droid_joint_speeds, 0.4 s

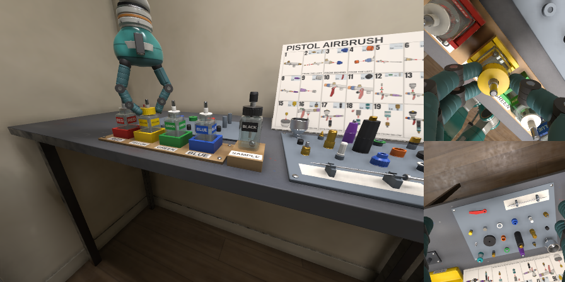R joints 147 71 -74 120 129 -98 -5, 352 -119 260, 0 0 -100, 0 100 0, 126, tips 0 -75 146, 12 74 147, -12 74 147. L joints 124 114 -92 132 -76 83 13, 362 365 83, -1 0 -100, 87 -50 -1, 26, tips 0 23 146, 12 -21 147, -12 -20 147. Torso joints 361. Base. Head 34 20. Camera 169 52 122, 77 53 -35, 56 -83 0

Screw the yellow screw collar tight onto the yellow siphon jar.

[0.00, 0.00, 0.00, 0.00, 0.00, 0.00, 0.00, 0.00, 0.000, 0.000, 0.000, 0.000, 0.000, 0.000, 0.000, 0.000, 0.000, -0.08, -0.01, 0.09, 0.02, 0.00, 0.00, -1.30, 0.93, 0.000, -0.042, -0.014, 0.000, 0.018, -0.008, 0.000, 0.030, -0.007, 0.000, 0.000, 0.000, 0.000, 0.00, 0.00]
